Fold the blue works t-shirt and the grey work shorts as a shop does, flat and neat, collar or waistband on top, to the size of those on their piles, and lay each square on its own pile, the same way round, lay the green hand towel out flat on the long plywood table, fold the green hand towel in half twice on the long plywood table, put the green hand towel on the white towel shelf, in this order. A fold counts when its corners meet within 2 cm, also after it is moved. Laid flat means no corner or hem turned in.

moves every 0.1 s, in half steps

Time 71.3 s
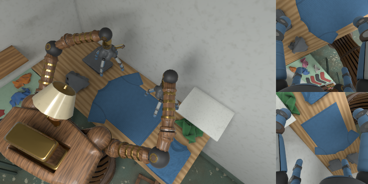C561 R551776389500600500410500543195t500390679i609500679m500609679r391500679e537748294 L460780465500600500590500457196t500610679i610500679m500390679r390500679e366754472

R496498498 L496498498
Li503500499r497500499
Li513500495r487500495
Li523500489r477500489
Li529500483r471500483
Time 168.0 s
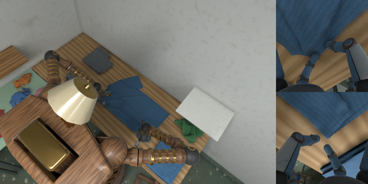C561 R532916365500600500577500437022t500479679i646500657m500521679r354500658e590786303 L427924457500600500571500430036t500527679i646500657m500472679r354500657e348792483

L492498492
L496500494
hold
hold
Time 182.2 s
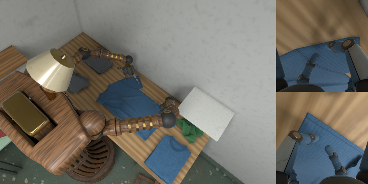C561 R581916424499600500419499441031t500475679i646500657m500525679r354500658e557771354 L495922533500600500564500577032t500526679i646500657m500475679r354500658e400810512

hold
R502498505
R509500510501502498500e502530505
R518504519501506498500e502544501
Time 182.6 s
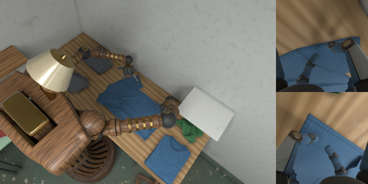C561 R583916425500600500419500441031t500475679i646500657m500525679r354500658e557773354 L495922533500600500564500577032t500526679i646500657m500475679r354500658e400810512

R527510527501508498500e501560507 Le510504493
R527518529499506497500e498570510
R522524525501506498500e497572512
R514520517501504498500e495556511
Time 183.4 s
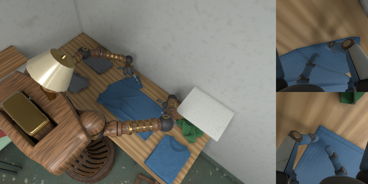C561 R590922432501600500416500446031t500475679i646500657m500525679r354500658e557790354 L495922533500600500564500577032t500526679i646500657m500475679r354500658e400810513

hold
R497504501500502500500 L498506499
R497510503 L499514497
R497514503500500500500 L500516496
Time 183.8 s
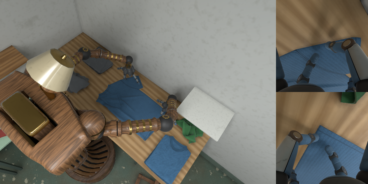C561 R590924433500600500415500447031t500475679i646500657m500525679r354500658e556791355 L495923533500600500564500577032t500526679i646500657m500475679r354500658e400811512

R499512502 L502514496
R500510500 L499514497
R497510501 L497514497
R497506501 L496508498
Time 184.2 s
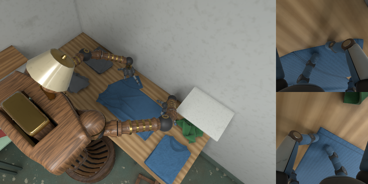C561 R590927433500600500415500447030t500475678i646500657m500525678r354500658e556793356 L496927532500600500564500577031t500526679i646500657m500475679r354500658e402813510

Rm500501501
L498504499
Rt500499501 Lm500498501
Rt500502501m500499501 Lt500497500m500501501
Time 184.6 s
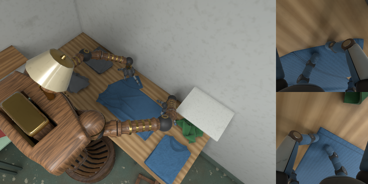C561 R590927433500600500415500447030t500475678i646500657m500525678r354500658e556793356 L496927532500600500564500577031t500526679i646500657m500475678r354500658e402814510

R496504500t500504501m500497501 Lt500495500m500504501
R495504498t500505500m500496501 Lt500495500
Rt500505500m500496501 Lt500495500m500504500
R495504498t500505500m500496500 L496504498t500495500m500504500
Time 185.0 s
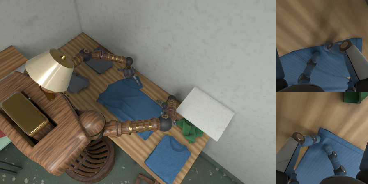C561 R590927433501600500415500447020t500481679i646500657m500520678r354500658e556793356 L496927532500600500564500577019t500520679i646500657m500481678r354500658e402814510

Rt500505500m500496500 Lt500495500m500504501
R495504498t500505500m500496501e498520499 Lt500496500m500503501
Rt500505500m500497501e497526492 Lt500496500m500504501
R495504498t500504500m500496501 L495504498t500496500m500504501
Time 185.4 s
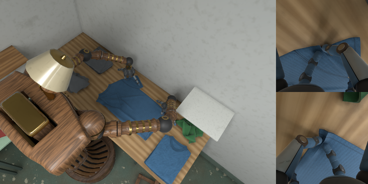C561 R590927433501600500416500446007t500487679i646500657m500515678r354500658e556795354 L496927532500600500564500577008t500513679i646500657m500486678r354500658e402814510

R495504498t500505500m500496500 Lt500496500m500504500
Rt500505500m500496500 Lt500496500m500504500
R496506498t500505500m500496500 L496504500t500496500m500504501
R495506498t500506497i499500501m500492496 Lt500495500
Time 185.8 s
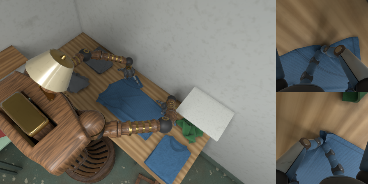C561 R589926433501600500415500447001t500491680i646500657m500512679r354500658e556795354 L495927532500600500564500577000t500509679i646500657m500492678r354500658e402814510

Rt500518488i494500505m500474483r503500503 Lt500495500m500502502
Rt500529479i492500506m500461469r507500506 Lt500494500m500498500
Rt500532476i492500506m500457464r509500508 Lt500486493i497500503m500518490r502500502
Ri492500506r508500506 Lt500475482i493500506m500536477r505500505
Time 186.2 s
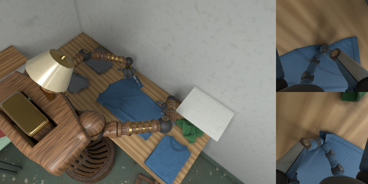C561 R589926432501600500415500447000t500492679i638500663m500511679r360500663e556795354 L496927532500600500564500577000t500506681i646500658m500492680r354500658e402813510

Ri492500505r509500506 Lt500468474m500549464r508500507
Ri492500505r506500504 Li492500506m500548463r508500507
Ri492500505r502500501 Li492500506r508500506
Ri493500504 Li492500506m499546462r508500506
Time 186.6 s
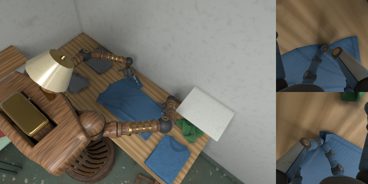C561 R589926432501600500415500447000t500492679i629500669m500511679r374500673e556795354 L495926532500600500564500577000t500508681i636500666m501496680r364500666e402813510

R496504500i493500504 L496504500i492500505r507500505
R495502498501498498500i493500504r495500497 L495500498503500499500i492500505r506500504
R493496497503496497500e500504489 L493492497503500497500i492500505r503500502
R492490494504496495500i494500503 L487480494504500495500i492500505r503500502
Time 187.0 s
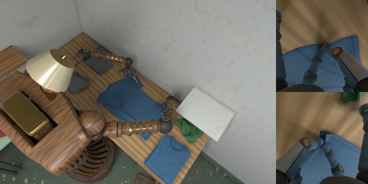C561 R589926432501600501416502445000t500492679i621500674m500511679r373500673e556794352 L495926532501600501564499577000t500509681i626500672m500497681r371500671e400812512

R491482492507494494500i495500503 L483468488507500494500i493500503r503500501
R491476490508492492500 L480462485510500493500i496500502r502500501
R488478488508490491500 L478464481510500491500i497500501r502500501
R488480488511490490500 L478470480508500491500i496500502r505500502
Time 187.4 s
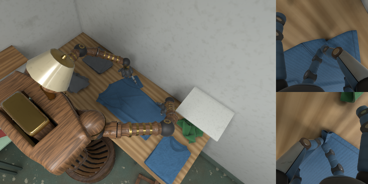C561 R587922430507600507420509441000t500492679i616500677m500511679r371500671e557789345 L492919529506599508563490577000t500509681i619500676m500497681r374500672e391806517

R487484490510490491500 L480478480508500492500r504500502
R491490490507492494500 L483482484506500496500t500497498i503500498m500498499r501500500
R492494492503494497500 L488488488503500497500i515500491m500498498r490500494
R493496497 L490494493i521500488m500498498r484500490
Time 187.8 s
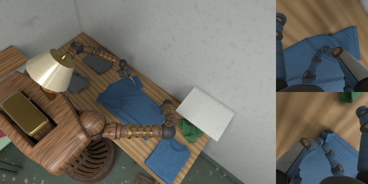C561 R586920428511599513424517437000t500492679i616500677m500511679r371500671e558785340 L489915525510599513563483576000t500509681i622500674m501494681r375500673e385803520

R496496500501500498500 Lt500492495i514500492m500507494r489500493
R497496501501500498500 Lt500492495i493500504m500510494r506500504
Li492500505m499510494r508500505
R496498498 L498498499501500498500t500496497i492500505m499506496r508500505
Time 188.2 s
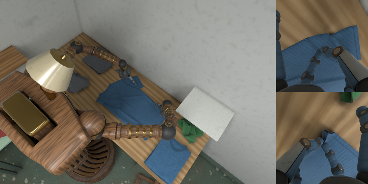C561 R586920429512598513425517436000t500492679i616500677m500511679r371500671e558785339 L488915525511599513563483576000t500507679i628500671m500492679r371500671e385802520

Lt500497498i495500503m500504497r504500502
Li499500500r501500500
Lt500497498i503500498m500505497r497500498
Li506500496r495500497
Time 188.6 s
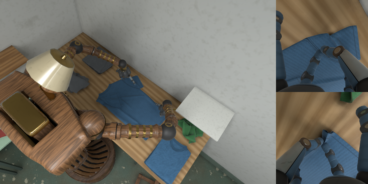C561 R586920428512598513425517437000t500492679i616500677m500511679r371500671e558785339 L488914525511598514562482576000t500508679i626500672m500492679r374500672e384802521

Lm500504498
Lt500503499i507500496m500498499r494500496
Lt500516501i512500492m500486500r488500492
Lt500520501i514500489m500478501r486500489
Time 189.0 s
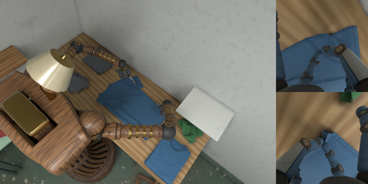C561 R586920428511598513425517437000t500492679i616500677m500511679r371500671e558785339 L488914525511598514562482576005t500513679i636500666m500489678r365500666e384802521

Lt500517500i510500491m500480501r489500491
hold
Lm500496500
Lr495500496
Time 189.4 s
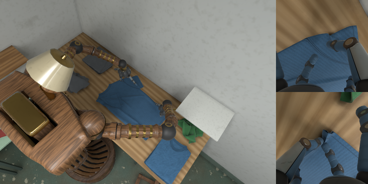C561 R586920428511598513425517437000t500492679i616500677m500511679r371500671e558785339 L488914525511598514562482576040t500530679i645500658m500470679r358500661e384802521

Lt500499500
Lt500499500r497500497
hold
L500500500499500502500m500501500
